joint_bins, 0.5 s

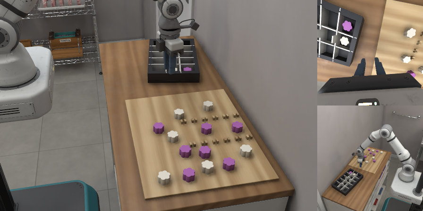R joints 0 35 108 1 36 -14, 572 3 102, 0 1 -100, 23 -97 -1, 27. Torso joints 544. Base. Camera 325 -1080 723, 15 80 -57, 98 -19 -1

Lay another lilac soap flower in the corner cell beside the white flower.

175 119 147 128 118 155 63 128 128 128 128
